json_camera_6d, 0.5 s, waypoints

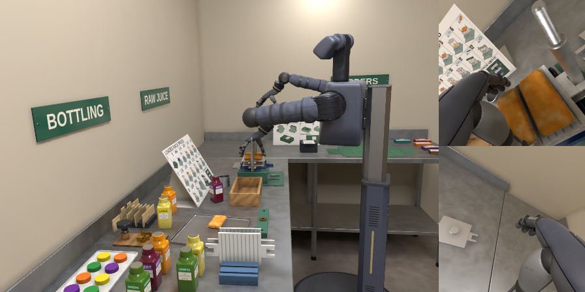R 307 -228 2175, 5 98 21, -90 -5 44, 96, tips 15 -24 116, 21 118 117, 4 118 118, -13 119 114, -27 114 95. L 185 47 1883, 3 99 14, 98 -1 -19, 96, tips 15 14 122, 21 -108 123, 4 -108 124, -13 -109 121, -28 -107 101. Base. Camera 1414, -5 -98 -21
{"right": {"position": [0.307, -0.228, 2.175], "rotation": [-0.443, 0.207, -0.872, -0.895, -0.052, 0.443], "gripper": 0.096, "thumb": [0.015, -0.024, 0.116], "index": [0.021, 0.118, 0.117], "middle": [0.004, 0.118, 0.118], "ring": [-0.013, 0.119, 0.114], "little": [-0.027, 0.114, 0.095]}, "left": {"position": [0.185, 0.047, 1.883], "rotation": [0.185, -0.145, 0.972, 0.982, -0.005, -0.188], "gripper": 0.096, "thumb": [0.015, 0.014, 0.122], "index": [0.021, -0.108, 0.123], "middle": [0.004, -0.108, 0.124], "ring": [-0.013, -0.109, 0.121], "little": [-0.028, -0.107, 0.101]}, "base": [0.000, 0.000, 0.000]}

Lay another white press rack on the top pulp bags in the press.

{"right": {"position": [0.307, -0.228, 2.175], "rotation": [-0.443, 0.208, -0.872, -0.895, -0.052, 0.442], "gripper": 0.096, "thumb": [0.015, -0.024, 0.116], "index": [0.021, 0.117, 0.117], "middle": [0.004, 0.118, 0.118], "ring": [-0.013, 0.119, 0.114], "little": [-0.028, 0.115, 0.093]}, "left": {"position": [0.181, -0.018, 1.869], "rotation": [0.185, -0.150, 0.971, 0.982, -0.011, -0.189], "gripper": 0.096, "thumb": [0.015, 0.016, 0.121], "index": [0.021, -0.110, 0.122], "middle": [0.004, -0.110, 0.123], "ring": [-0.013, -0.110, 0.120], "little": [-0.028, -0.108, 0.100]}, "base": [0.000, 0.000, 0.000]}
